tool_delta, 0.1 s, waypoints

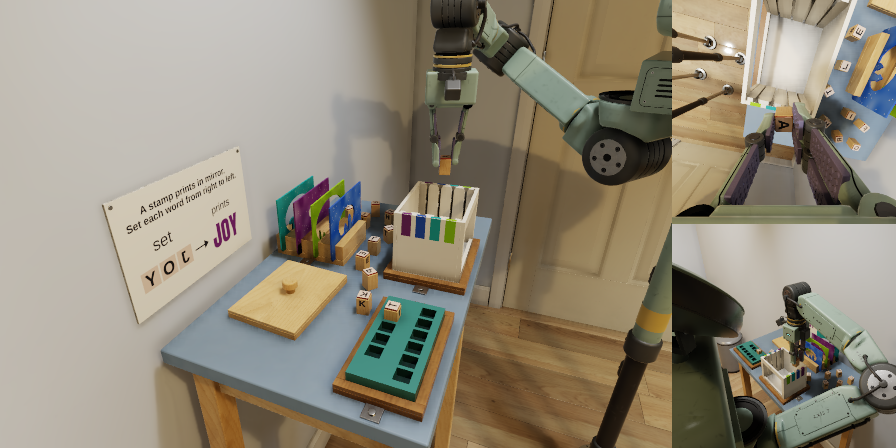R 195 232 758, 1 100 0, -98 1 20, 19. Base. Camera 420, -1 44 90, 100 3 0

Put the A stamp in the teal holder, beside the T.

R563517494501501505496 B500500500
